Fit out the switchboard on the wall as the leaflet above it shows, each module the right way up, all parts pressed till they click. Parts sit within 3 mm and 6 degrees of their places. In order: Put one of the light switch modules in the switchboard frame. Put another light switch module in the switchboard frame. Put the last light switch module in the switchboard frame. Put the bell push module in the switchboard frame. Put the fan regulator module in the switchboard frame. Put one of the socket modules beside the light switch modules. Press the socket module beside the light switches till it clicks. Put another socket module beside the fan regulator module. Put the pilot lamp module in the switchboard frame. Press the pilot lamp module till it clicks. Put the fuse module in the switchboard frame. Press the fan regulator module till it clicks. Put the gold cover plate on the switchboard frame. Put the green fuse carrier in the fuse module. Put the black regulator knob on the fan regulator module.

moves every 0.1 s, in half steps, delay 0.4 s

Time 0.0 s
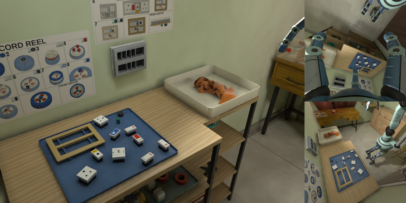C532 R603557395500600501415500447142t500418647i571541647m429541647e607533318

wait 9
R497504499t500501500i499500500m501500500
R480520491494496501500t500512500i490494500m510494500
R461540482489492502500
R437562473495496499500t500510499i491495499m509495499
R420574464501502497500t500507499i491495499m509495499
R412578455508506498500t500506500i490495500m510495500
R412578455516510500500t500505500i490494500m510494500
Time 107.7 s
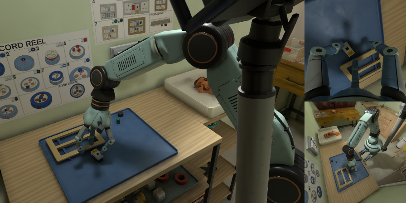C532 R452650414477594477405484527062t500461647i534520647m466519647e536553395

R502522499
R500516500
R499510498
R499504498
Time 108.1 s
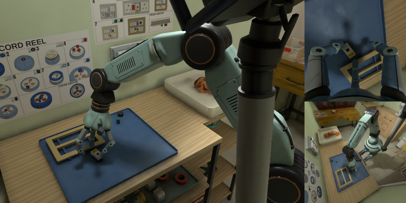C532 R452653414478595476405484527062t500461647i534520647m466519647e535553396

hold
hold
hold
hold
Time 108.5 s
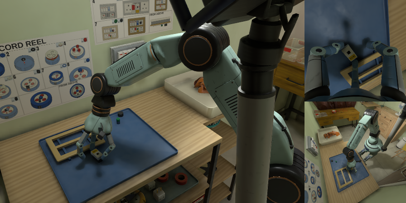C532 R453657414478595476405484527062t500461647i534520647m466519647e534555396

Rt500512500i490494500m511494500
hold
Rt500512500i489494500m511494500
Rt500499500i489494500m500499499
Rt500505498i497498499m505494497
Rt500510496i493496496m512489494
Rt500517494i489493493m519487492
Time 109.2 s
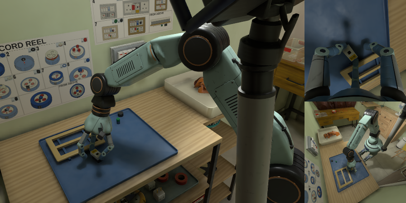C532 R452657414478595476405484527047t500468647i526515647m472518648e534555396

Rt500518494i488493493m520485491
Ri492495496m517483492
Rm513480492
Ri500500501m512478492
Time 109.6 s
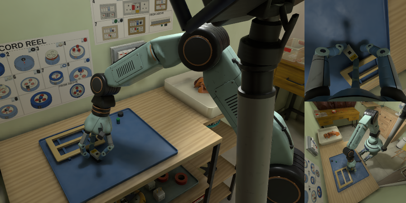C532 R452657414478595476405484527039t500469647i518510644m474518647e534555396

hold
Ri501500500m511478492
R502484503501502502500
R508456509504508507500m511477492
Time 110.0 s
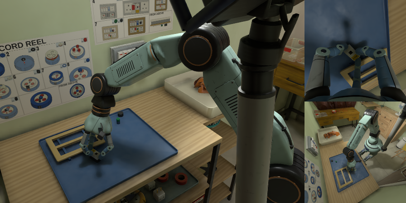C532 R452657414478595476405484527029t500471646i508505639m479521646e534555396

R520434521506526513500
R537424538506554517500
R548428553504572519500
R551440558502578520500m511477492
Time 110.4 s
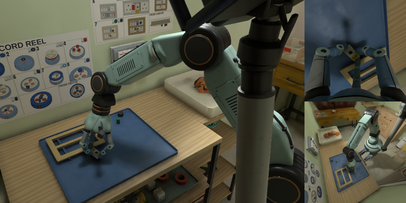C532 R453654415476594477406483529030t500470647i509505640m478521646e535554396

R547458558498578520500
R546468556496576524500
R544474558495574526500
R544478558493574527500
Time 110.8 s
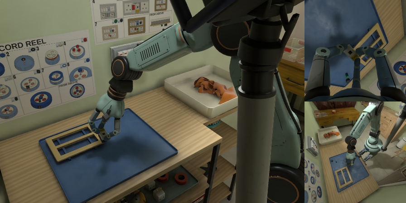C532 R461638424458590495429470563030t500470647i509505640m478520646e550543390

R541480557491574531500m511477492
R541484557490572534500
R543488560489570537500
R542490561490570541500
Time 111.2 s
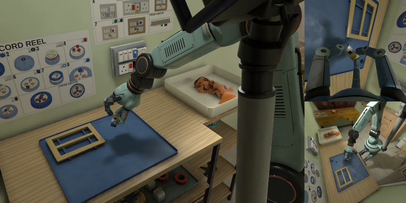C532 R470631438445581519481465592031t500470647i509505640m476519647e564536384

R541490564490568546500
R540492567489566551500
R536492567489562556500
R536494572491562559500
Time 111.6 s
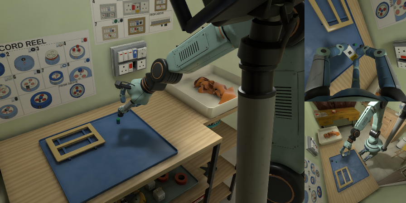C532 R479627451442569543539477589031t500470647i509505640m474518647e570534380

R535496577492560561500
R532498581495554561500
R529498587500550566500
R527500596502548569500
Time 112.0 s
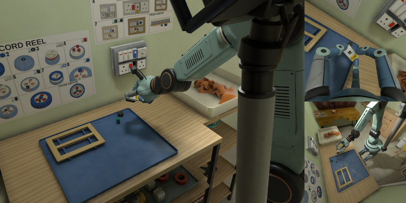C532 R487624466445551566580510559032t500470647i509505640m474518647e570534381

R517502606506542571500
R504504619512536574500
R489506609514526562500
R479506585512516539500
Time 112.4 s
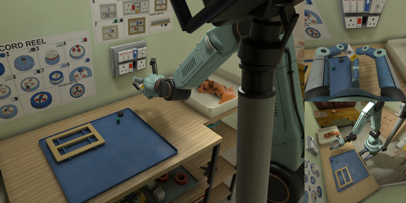C532 R494623485455529584581553525032t500470647i509505640m474518647e562538389

R479502550509506518500
R485502525
R490502511502500499500
R492502507
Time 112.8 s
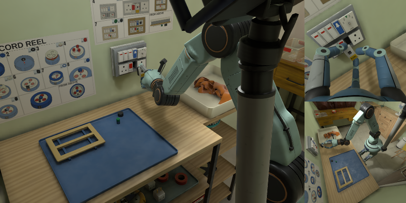C532 R495622509468504595551585514032t500470647i509505640m474518647e550550406

hold
R497500502
hold
R498500501
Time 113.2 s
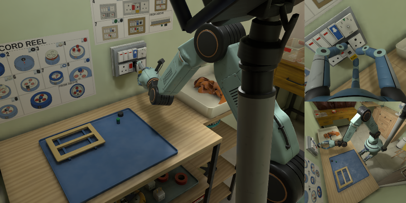C532 R492622514469500595548587515032t500470647i509505640m474518647e546556411

hold
hold
hold
hold
R500500504499498505500
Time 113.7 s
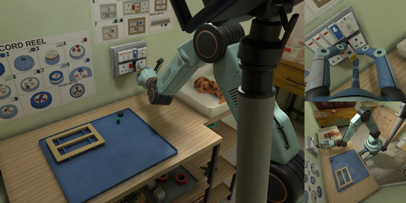C532 R492622515469500595548587515032t500470647i509505640m474518647e546556412

R500500507498496508500
R496500509499496505500
R493500511
R491500512
R492502514
R491500512
